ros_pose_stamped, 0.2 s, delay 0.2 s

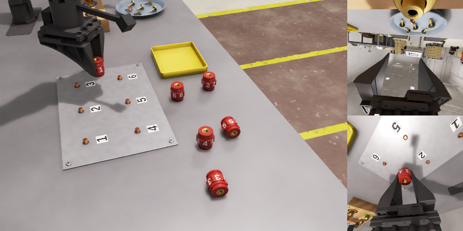R 306 -125 66, -1 -1 -100, -43 -90 1, 27. L 358 296 106, 89 -6 -46, 10 99 7, 75. Camera 395 -759 435, 8 78 -63, 99 -12 -2
right_pose: {position: {x: 0.3057, y: -0.1245, z: 0.0656}, orientation: {x: 0.975, y: -0.220, z: -0.005, w: 0.006}}
right_gripper: {position: 0.0271}
left_pose: {position: {x: 0.3585, y: 0.2958, z: 0.1064}, orientation: {x: 0.062, y: 0.852, z: 0.001, w: 0.520}}
left_gripper: {position: 0.0750}

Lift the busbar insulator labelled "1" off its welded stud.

right_pose: {position: {x: 0.3377, y: -0.0782, z: 0.0567}, orientation: {x: 0.977, y: -0.211, z: -0.006, w: 0.007}}
right_gripper: {position: 0.0238}
left_pose: {position: {x: 0.3585, y: 0.2959, z: 0.1064}, orientation: {x: 0.062, y: 0.852, z: 0.001, w: 0.520}}
